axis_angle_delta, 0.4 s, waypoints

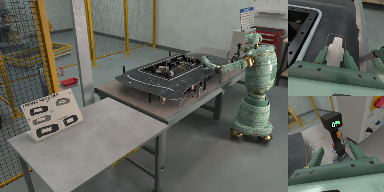R 544 -713 940, 80 -47 -37, -50 -87 0, 80. L 609 165 880, 7 -77 -64, -99 0 -12, 52. Base. Camera -713 2821 1872, 61 -66 -44, -74 -67 0

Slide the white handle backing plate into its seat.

right position: 0.0 0.0 0.0
left position: 0.0 0.0 -0.1; rotation: -0.04 -0.98 0.22 0.1; gripper: 6.8
